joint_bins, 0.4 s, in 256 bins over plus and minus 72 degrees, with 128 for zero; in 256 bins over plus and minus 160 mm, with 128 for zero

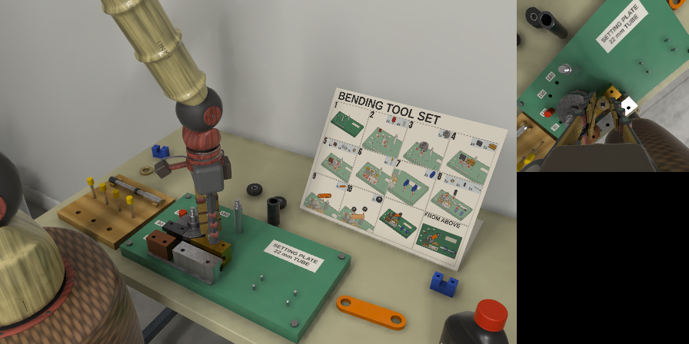R joints -1 -8 53 109 0 25 25, 406 6 104, 0 0 -100, -41 -91 0, 27. Torso joints 277. Base. Camera -3 -655 754, 53 65 -55, 76 -65 -3

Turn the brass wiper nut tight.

128 129 127 128 128 128 213 0 128 128 128 128
